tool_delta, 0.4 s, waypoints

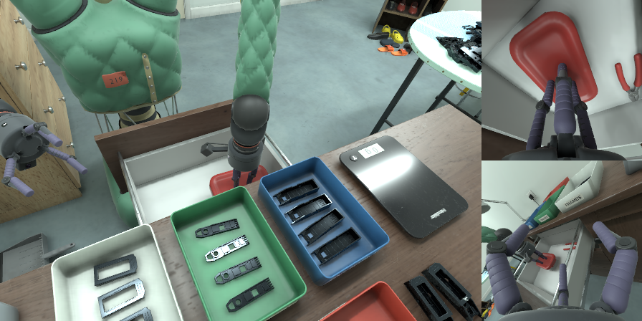R -299 409 291, 83 7 -55, -55 12 -82, 102. L 46 597 418, 0 100 0, 37 0 -93, 30. Camera 672, 6 77 63, 100 -7 0

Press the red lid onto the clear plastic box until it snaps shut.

R481442457505495492463 L505492447493499499509
